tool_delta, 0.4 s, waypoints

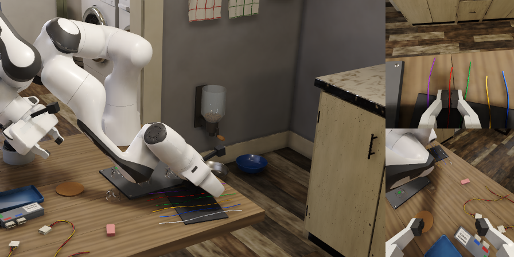R -352 751 1580, 75 64 -15, -19 -1 -98, 80. L 92 916 1693, 59 73 33, 49 0 -87, 5. Camera 1823, 2 40 92, 100 -4 0

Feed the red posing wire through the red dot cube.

R500500500500500500500 L494500510500500500503
